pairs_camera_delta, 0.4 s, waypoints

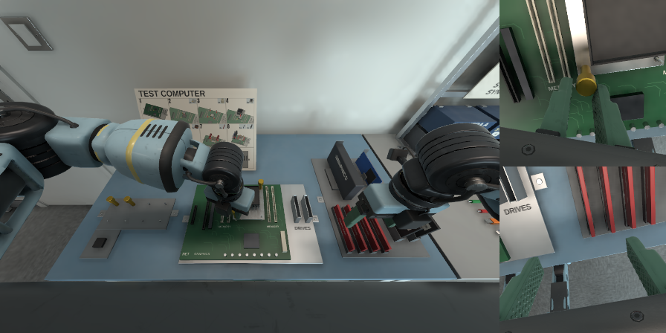R 271 124 376, 0 64 77, 100 -1 1, 84. L -47 133 477, 1 64 77, 93 28 -24, 22. Base. Head 0 50. Camera 526, 0 -64 -77

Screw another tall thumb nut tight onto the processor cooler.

R: position x=-1 y=+0 z=+0 | L: position x=+13 y=-12 z=+11 rotation rx=-0.1 ry=-0.3 rz=+0.4 grip=-1 | base forward=+0 left=+0 turn_left=+0.1 | head pan=+0.1 tilt=+0.0
